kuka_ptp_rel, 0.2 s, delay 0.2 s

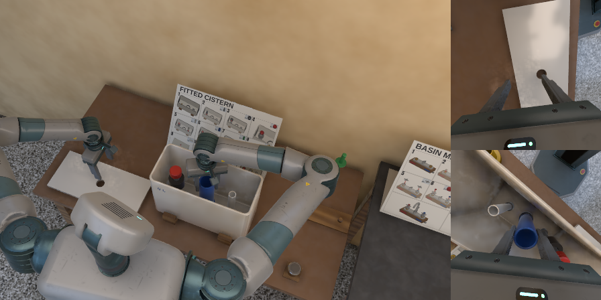R joints 83 32 -95 120 -100 86 -112, 494 -108 211, 0 0 -100, -35 94 0, 53. L joints 79 49 -110 102 -104 64 -42, 558 311 68, 0 0 -100, -99 16 0, 85. Torso joints 757. Base. Camera -211 -263 1643, 52 7 -85, 20 -98 4

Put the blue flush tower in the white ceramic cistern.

R: PTP_REL {A1 -0.70, A2 -0.10, A3 -0.38, A4 -0.42, A5 -0.86, A6 -0.43, A7 -0.17}
R: GRIP(50.6)
